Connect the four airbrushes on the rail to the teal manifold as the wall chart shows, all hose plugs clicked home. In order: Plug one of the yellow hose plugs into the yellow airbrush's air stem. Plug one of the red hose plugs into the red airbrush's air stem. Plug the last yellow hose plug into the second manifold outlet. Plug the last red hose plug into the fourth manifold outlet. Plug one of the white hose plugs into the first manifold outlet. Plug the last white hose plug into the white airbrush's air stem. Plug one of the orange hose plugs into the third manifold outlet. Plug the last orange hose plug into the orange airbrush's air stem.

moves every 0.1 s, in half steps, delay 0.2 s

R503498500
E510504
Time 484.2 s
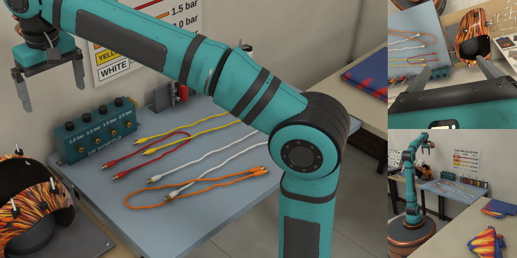C539 R426656472500600500424500435110

E535514
E568527
E595537
E608542
E600539
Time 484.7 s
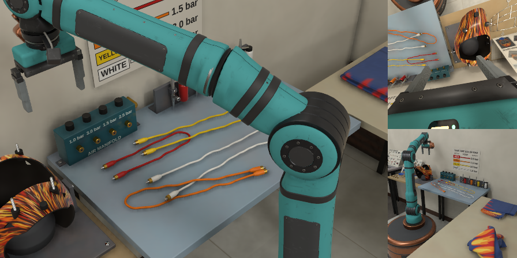C539 R426656472500600500424500435110

E573529
hold
hold
hold
hold
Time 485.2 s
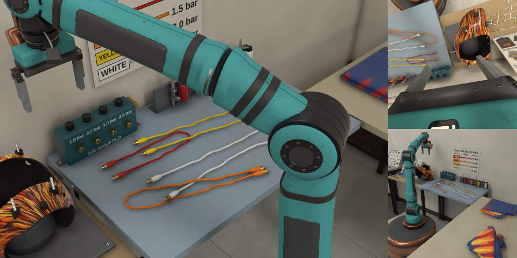C539 R426656472500600500424500435110

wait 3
R512510513503492503460
R522528529508482506460
R539552553511468512460
R551570572515456516460
R559584585515448521462
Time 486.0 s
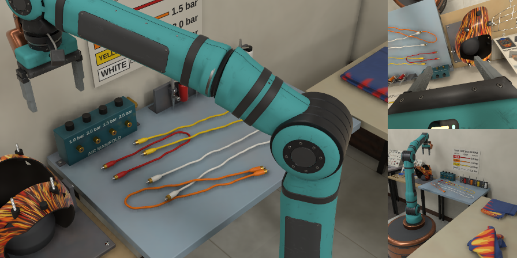C539 R427658474499600501427500432089

R563592593517442523500
R563594595515442524500
R563596595513442525500
R565596595511442528500
R565596595509442529500
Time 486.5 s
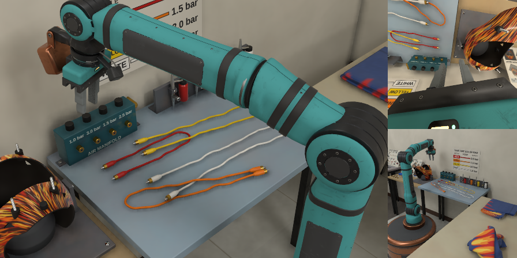C539 R438676491482598508457499410032

R563594595505442528500
R562594595503444528500
R561594593500444526500
R562594592500444526500
R559598587498446526500
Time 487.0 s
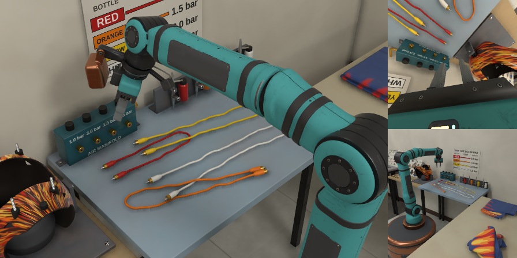C539 R451697512461592499500499400032

R555602582496448524500
R548612572495456519500
R539616560495464515500
R528610537495474511500
R517592521
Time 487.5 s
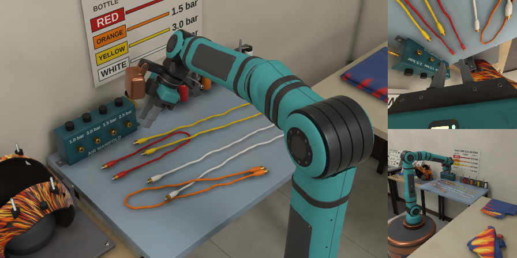C539 R463719531448583479538500408032

R508558506499494502500
R504532500
R501510498
hold
hold
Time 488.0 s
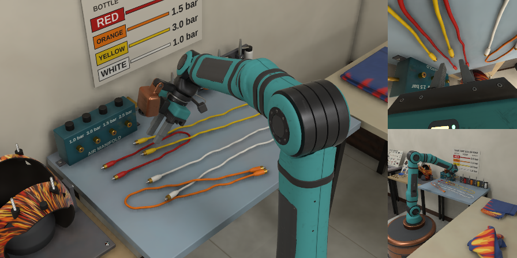C539 R467737536447580471549500413032

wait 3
R499496497
R500496496
hold
hold
R501496498
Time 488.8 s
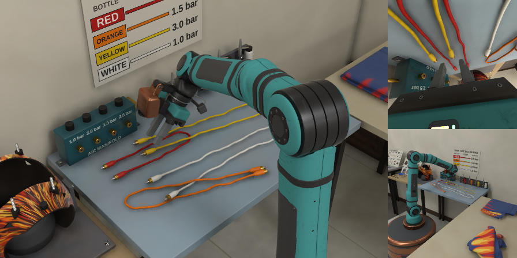C539 R467737536447580471549500413032

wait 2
R495510493501500498493
R488522489
R484536484502500497500
R484542484
R489540487
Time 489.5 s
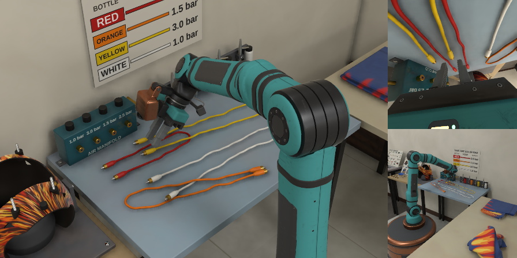C539 R466740535448580471549500413025

R492532493501500498490
R496520500
R496508503
R498500503
hold
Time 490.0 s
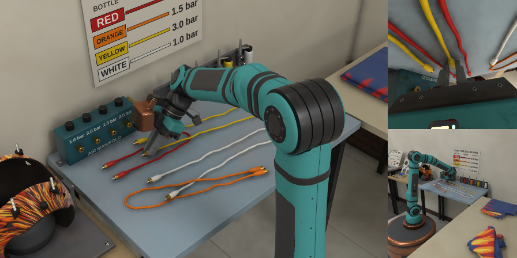C539 R464747533449581471549500413015

R500498500500500500485
hold
R501496498
R503486499
R506472501
R508454502
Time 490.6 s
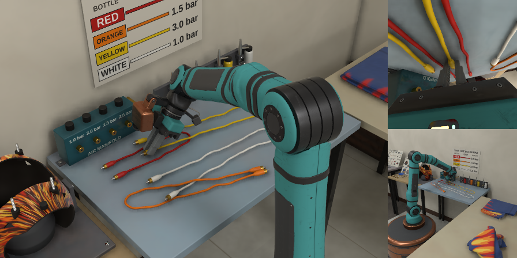C539 R463747534449581471549500413013

R510444503
R510444503
R508454502
R506470501
hold
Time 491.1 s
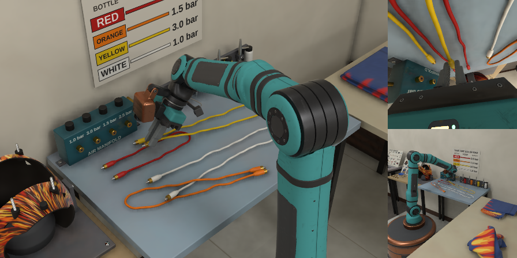C539 R465739535449581472549500413013

hold
hold
hold
R515488511500512500500
R534478526500526500500
R561464551502546501500
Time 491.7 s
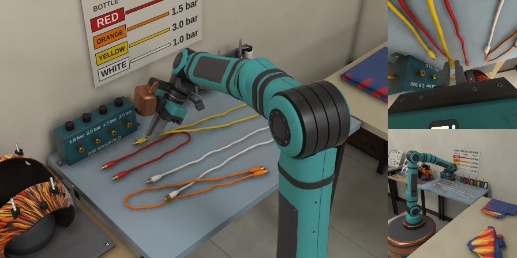C539 R466735535449581471549500413013

R583454571502562501500
R601450587502574501500
R612450597502578501500
R616456603502578498500
R619464606502576498500
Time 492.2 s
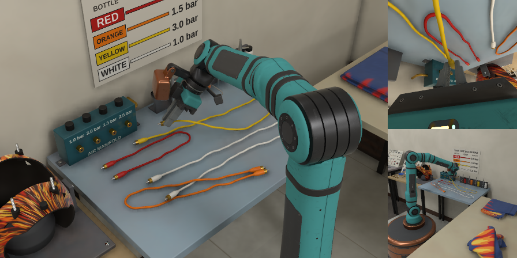C539 R479728547442581490517500401013

R619478611502572498500
R622490612502568500500
R619500615502562499500
R617508615502558499500
R611518616502550499500
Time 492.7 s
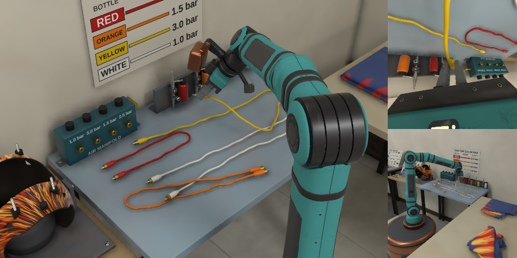C539 R504722570445581521463499407013

R604528619502544499500
R585540616502536499500
R558550611502530499500
R524556592501520499500
R497552571501512499500
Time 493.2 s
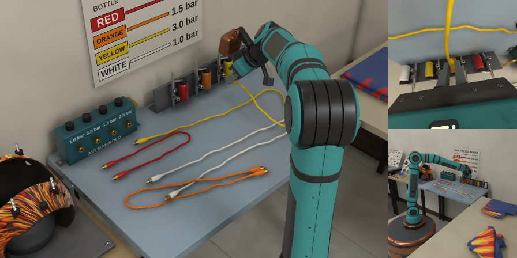C539 R527726595456581539432499426013

R487536543
R488518522
R493504507
hold
hold
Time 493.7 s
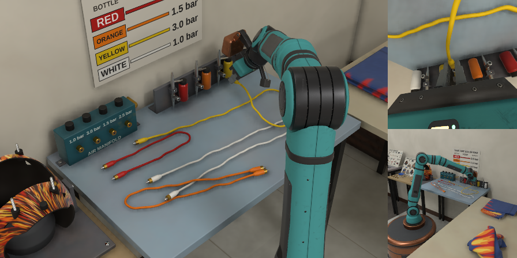C539 R529736610460581543426499433013

hold
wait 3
R496496504498500496500
R491496510497500495500
R488496513
R488498513
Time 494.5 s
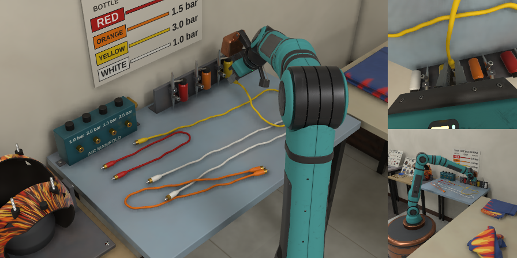C539 R528737610461581543426500433013

R488496513
R486496512500500500500
R486496512
R486496512
hold
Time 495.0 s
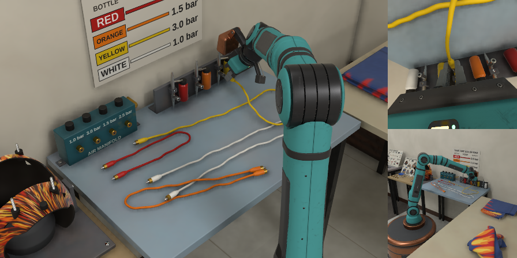C539 R526737613463583542426500433013

hold
R500498500
R504498493
hold
R504496493
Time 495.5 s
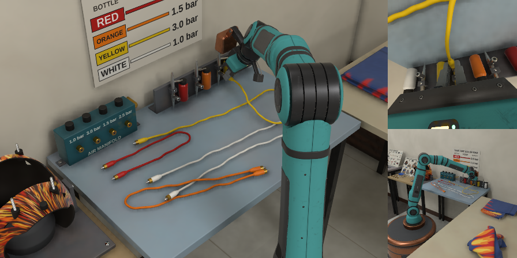C539 R525737615463583541426500433013

hold
hold
R503496494499500499519
hold
hold
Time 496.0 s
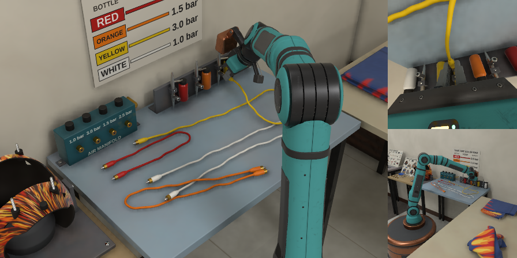C539 R525737614462582542426500433014

R500498497
hold
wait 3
R503476494
R505450488
R501418472500494500500
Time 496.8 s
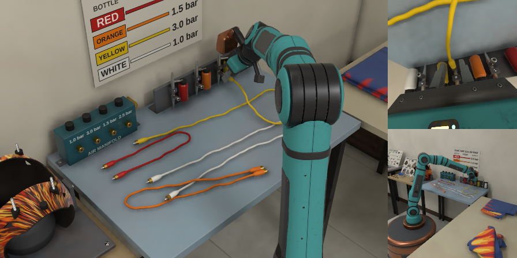C539 R525737614463583542426500433032

R488402454500488500500
R455420427500472500500
R420452405500456500500
R394482388499446499500
R385494382499442498500
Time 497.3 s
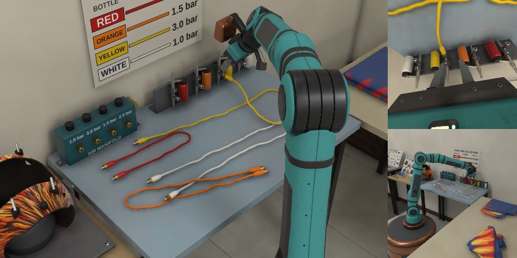C539 R522721605459583538433500426032

R383498380497440500500
R382498379498440501500
R383498381498440501500
R383498381498440501500
R384496380498440501500
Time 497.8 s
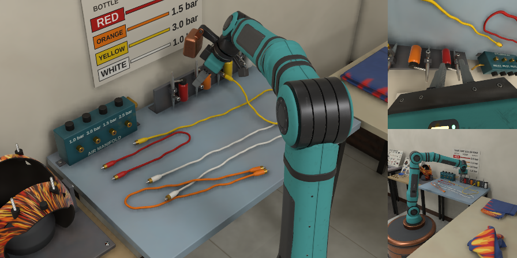C539 R497720581448584517469501405032

R383498381498442500500
R385498382498442498500
R385498383500442498500
R385498383500442500500
R386498384500442500500
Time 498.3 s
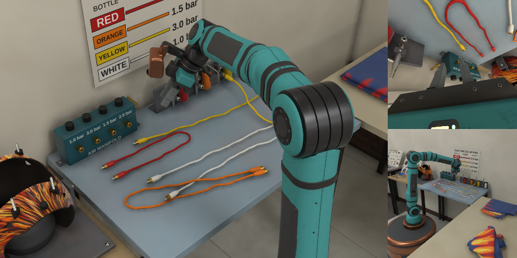C539 R472720556447584494512500401032

R387502384498442500500
R389512387498442499500
R397538397498448499500
R412564412499456502500
R440582438499470502500
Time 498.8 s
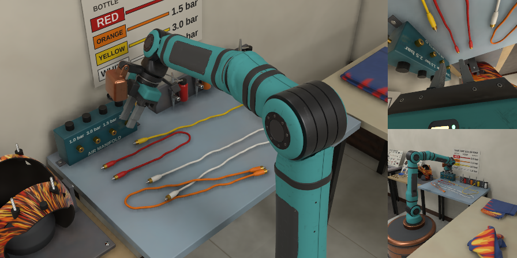C539 R448721531455585473552500415032

R465582463499482502500
R487558484
R495534493
hold
hold
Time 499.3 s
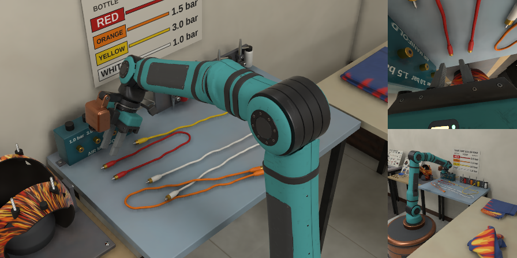C539 R438736521460585465567500425032

hold
R501498499
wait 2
R500504497499510501500
R499510499497522503500
R497516497496534505500
R496520499495542506500
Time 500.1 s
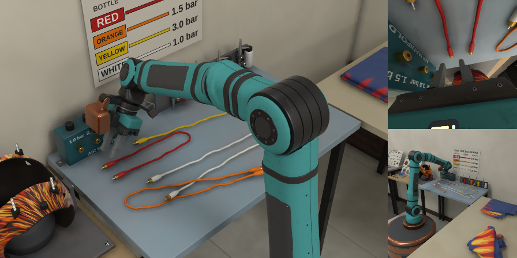C539 R437738521460585465566500425032

R494526498495544506500
R495528497497542508500
R496532498499532506500
R499532497500520504500
R501524498
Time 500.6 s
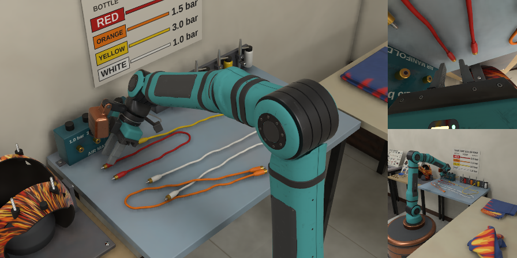C539 R436743521448582475542499409032

R501512498
hold
R501498498500500500468
hold
hold
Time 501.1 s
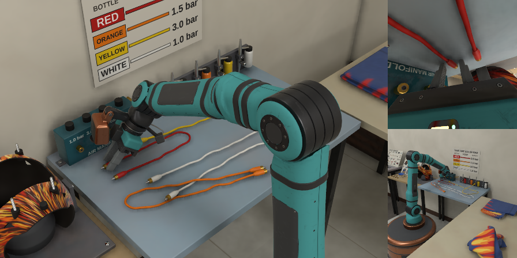C539 R436748521444581480534500406032

hold
hold
R504486501
R506472502
R510454501
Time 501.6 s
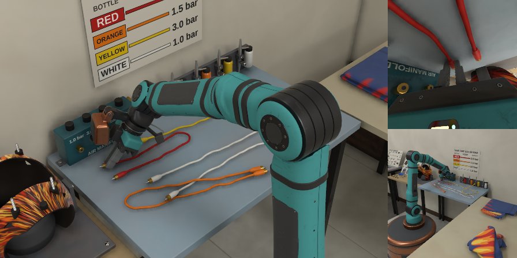C539 R436747521444581480534500406013

R512442502
R512442502
R510452501
R506472500
hold
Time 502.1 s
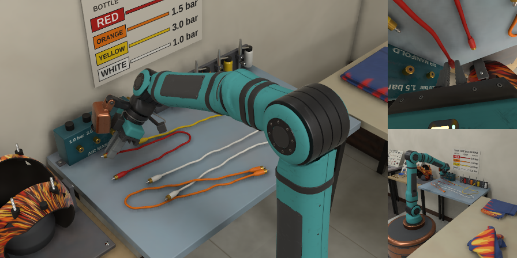C539 R438738521444581480534500406013

hold
R501496498
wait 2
R521494505500504500500
R546492514500510500500
R581486528500518500500
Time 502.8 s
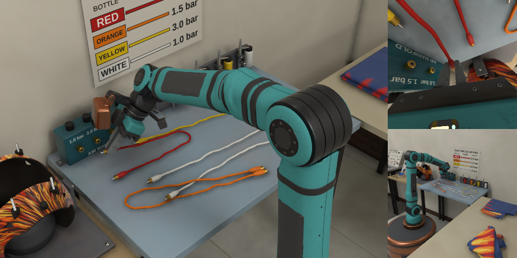C539 R438735522444581480534500406013

R609482540501526503500
R628482555501532502500
R636484564501538502500
R638488575500542500500
R635492583500546500500
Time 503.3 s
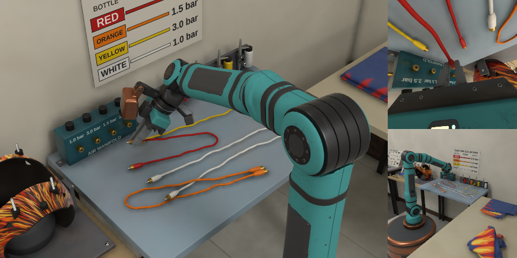C539 R458732530440579489518500402013

R629494595500552500500
R620494606502560502500
R605492614502572502500
R584490617502582502500
R553498614502584499500
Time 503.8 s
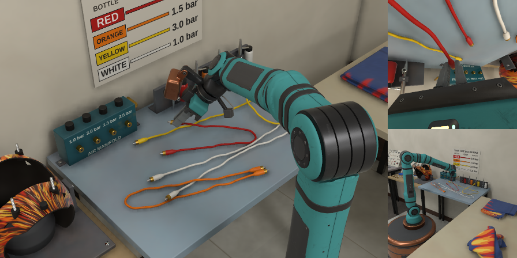C539 R486731550439578512480499402013

R522508608504580499500
R494522592504564500500
R477530574504546499500
R476526545503526500500
R483516523503514500500
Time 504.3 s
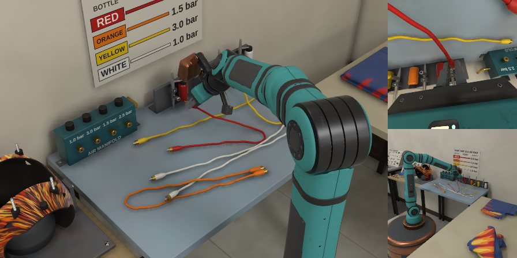C539 R494733573454578542432500427013

R493504507
R497500500
R499500499500500500500
hold
hold
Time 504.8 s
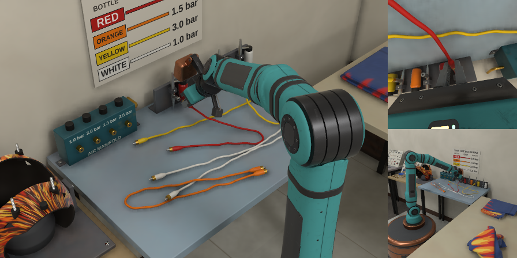C539 R491736577458578547425501433013

hold
R499498499497500497500
R497498500493500496500
R497498500490500493500
R497498500490500491500
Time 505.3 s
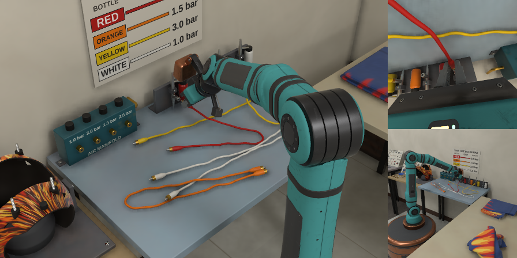C539 R491736577459578546425500433013

R496496502
R493496505
R491496508
R489498512
R488498513
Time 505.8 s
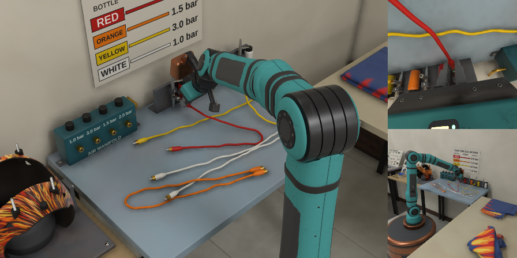C539 R490737578462583542426500433013

R488498513
R487498512
R487498512
R488498511
hold
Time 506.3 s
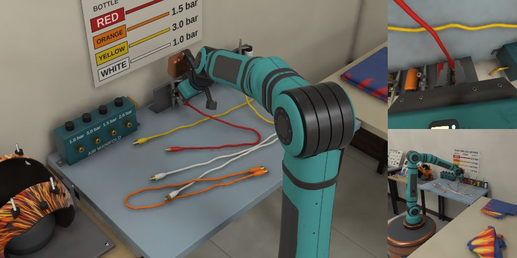C539 R488736580463583541425500433013

R499498499
R503498494
R504498493
hold
hold
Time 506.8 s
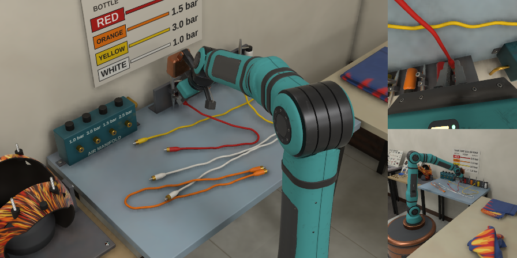C539 R487737581462582542425500433013

hold
R502496494499500499519
hold
hold
hold
hold
